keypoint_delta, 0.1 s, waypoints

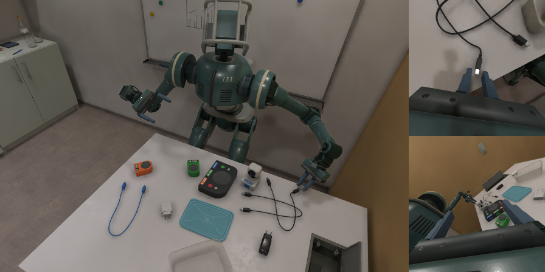R -179 632 927, 83 8 -56, -53 42 -73, 110. L 463 878 712, -40 90 -19, -44 -1 90, 23. Base. Camera 907, 2 64 77, 100 -3 0

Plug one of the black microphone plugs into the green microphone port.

R500500500 L500504500500500500500500500
